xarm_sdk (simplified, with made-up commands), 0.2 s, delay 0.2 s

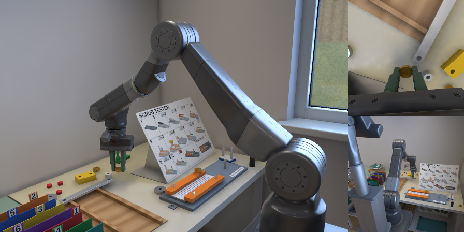R 678 -11 64, 0 0 -100, 87 50 0, 25. Base. Camera -115 690 508, 59 -77 -24, -80 -61 -1
arm.set_servo_cartesian([677.8, -10.9, 63.8, 179.9, 0.2, 119.9])
arm.set_gripper_position(194)
base.move(0.0, 0.0, 0.0)

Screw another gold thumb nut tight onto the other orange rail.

arm.set_servo_cartesian([657.4, 41.3, 88.3, 180.2, 0.0, 136.6])
arm.set_gripper_position(149)
base.move(0.1, 0.1, 0.0)
